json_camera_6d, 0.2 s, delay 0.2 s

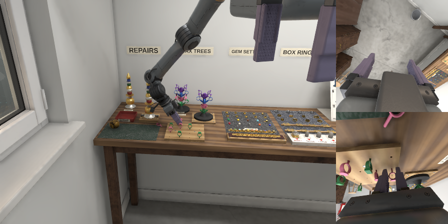R 59 49 1412, 55 76 35, -3 -40 92, 22. L 148 -64 315, 1 92 39, -25 -38 89, 94. Base. Camera 628, -1 -92 -39
{"right": {"position": [0.059, 0.049, 1.412], "rotation": [-0.833, 0.519, 0.194, -0.033, -0.396, 0.918], "gripper": 0.022}, "left": {"position": [0.148, -0.064, 0.315], "rotation": [-0.968, 0.104, -0.227, -0.250, -0.381, 0.890], "gripper": 0.094}, "base": [0.000, 0.000, 0.000]}

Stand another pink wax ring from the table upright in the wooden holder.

{"right": {"position": [0.059, 0.051, 1.412], "rotation": [-0.833, 0.518, 0.194, -0.033, -0.396, 0.918], "gripper": 0.021}, "left": {"position": [0.148, -0.064, 0.315], "rotation": [-0.968, 0.104, -0.227, -0.250, -0.381, 0.890], "gripper": 0.094}, "base": [0.000, 0.000, 0.000]}
